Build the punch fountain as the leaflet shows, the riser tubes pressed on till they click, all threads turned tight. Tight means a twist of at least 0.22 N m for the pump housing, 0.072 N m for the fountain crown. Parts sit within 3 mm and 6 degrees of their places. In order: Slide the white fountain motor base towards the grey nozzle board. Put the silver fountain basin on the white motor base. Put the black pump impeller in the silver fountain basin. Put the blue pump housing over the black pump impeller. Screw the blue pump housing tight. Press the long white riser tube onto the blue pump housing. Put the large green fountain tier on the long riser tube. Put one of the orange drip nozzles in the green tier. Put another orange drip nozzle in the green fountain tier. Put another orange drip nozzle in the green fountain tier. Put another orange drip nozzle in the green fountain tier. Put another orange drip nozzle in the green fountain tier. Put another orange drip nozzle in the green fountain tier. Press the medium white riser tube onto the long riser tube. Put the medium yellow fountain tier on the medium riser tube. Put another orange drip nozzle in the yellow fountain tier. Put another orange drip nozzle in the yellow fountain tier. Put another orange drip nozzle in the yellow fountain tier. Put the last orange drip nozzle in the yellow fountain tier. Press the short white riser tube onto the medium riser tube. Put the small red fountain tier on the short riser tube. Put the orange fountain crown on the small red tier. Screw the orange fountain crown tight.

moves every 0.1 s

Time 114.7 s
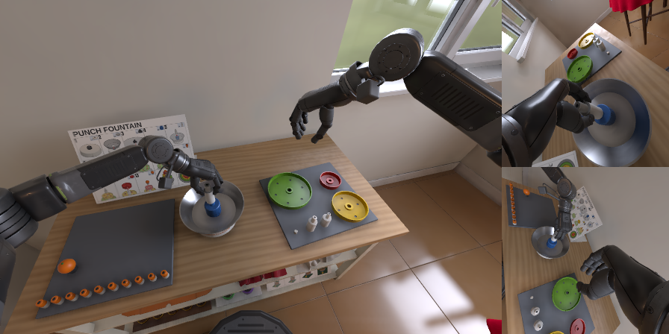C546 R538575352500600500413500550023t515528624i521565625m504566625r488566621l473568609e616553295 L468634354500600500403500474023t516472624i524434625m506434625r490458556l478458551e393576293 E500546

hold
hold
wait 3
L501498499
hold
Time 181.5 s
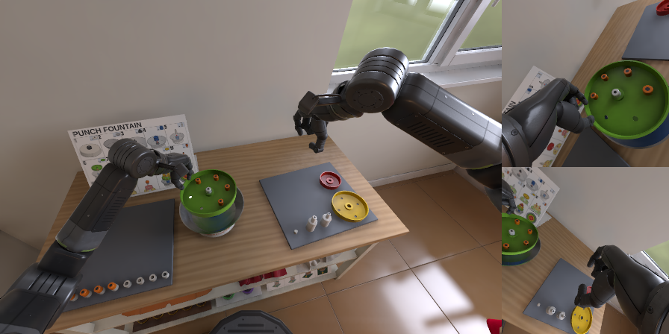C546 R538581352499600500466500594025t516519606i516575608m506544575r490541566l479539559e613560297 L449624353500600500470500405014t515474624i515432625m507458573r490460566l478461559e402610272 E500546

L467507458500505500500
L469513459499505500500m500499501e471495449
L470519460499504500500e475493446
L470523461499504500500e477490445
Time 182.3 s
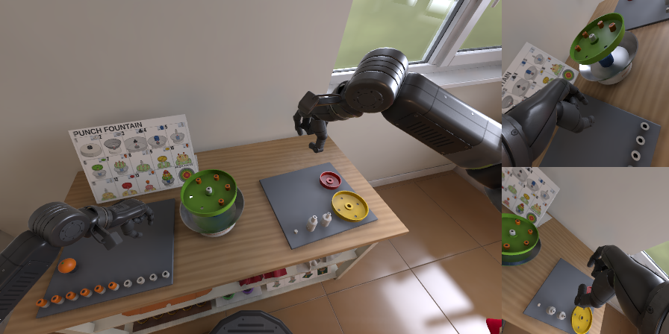C546 R538581352499600500466500594025t516519606i516575608m506544575r490541566l479539559e614560297 L423639321501600500459501409015t515474625i515432625m507456574r490460566l478461559e382601228 E500546

L471525462499504501500e500485452
L471525462499504501500
L471525462499504500500
L472524463500503500500
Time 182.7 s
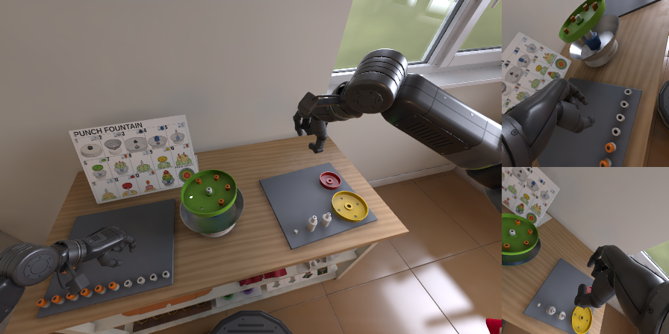C545 R538581352499600500466500594025t516519606i516575608m506544575r490541566l479539559e614560297 L411650305501600500453500412015t515474625i515432625m507456574r490460566l478461559e383595209 E500546

L474521467500503500500
L479517473500503501500
L486512482
L492507489499501500500
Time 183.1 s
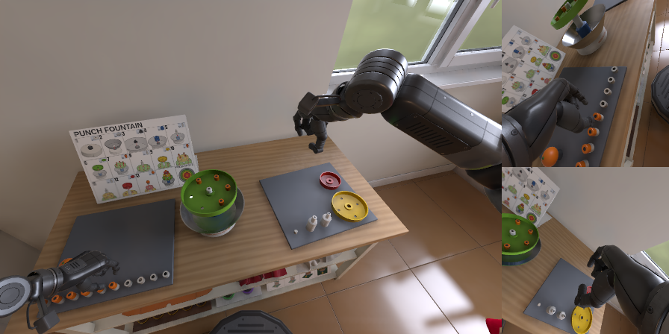C545 R538581352500600500466500594025t516519606i516575608m506544575r490541566l479539559e614560298 L402657294500600501450501413015t515474625i515432625m507456574r490460566l478461559e386591199 E500546

L497503495499501500500
hold
hold
hold
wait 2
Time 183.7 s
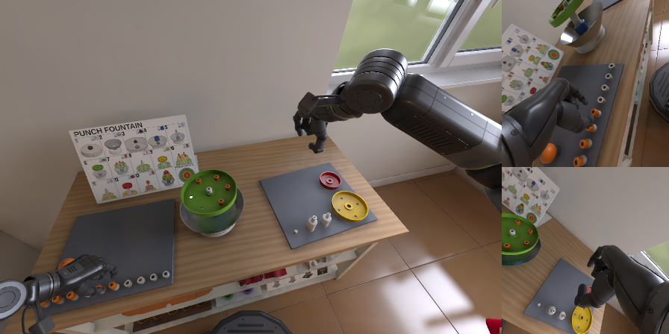C545 R538581352500600500466500594025t516519606i516575608m506544575r490541566l479539559e614560298 L401658292500600500449500414015t515474625i515432625m507456574r490460566l478461559e386590199 E500546

L501499502
hold
hold
hold
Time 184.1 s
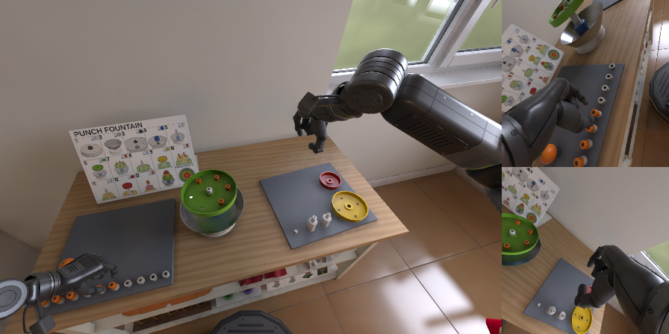C545 R538581352500600500466500594025t516519606i516575608m506544575r490541566l479539559e614560298 L401658293500600500449500414015t515474625i515432625m507456574r490460566l478461559e386590199 E500546

L501506501
L501513501
L500515501
L500513501500500501500
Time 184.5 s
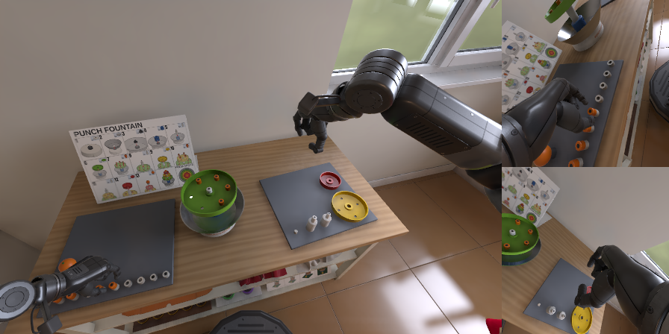C545 R538581352500600500466500594025t516519606i516575608m506544575r490541566l479539559e614560298 L401664293500600500449500414015t515474625i515432625m507456574r490460566l478461559e386592200 E500546

L501509500
L501507500t500496500i500502500
L500504500t500494500i500505500
Lt500494500
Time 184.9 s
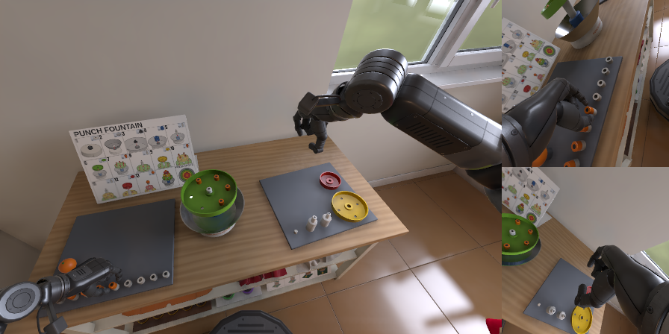C545 R538581352500600500466500594025t516519606i516575608m506544575r490541566l479539559e614560298 L400666293500600500449500414009t515470625i515435625m507456574r490460566l478461559e387594201 E500546

L501500500t500494500i500505500
Lt500495500i500505500
Lt500499500i500505500
Lt501496499i501503499
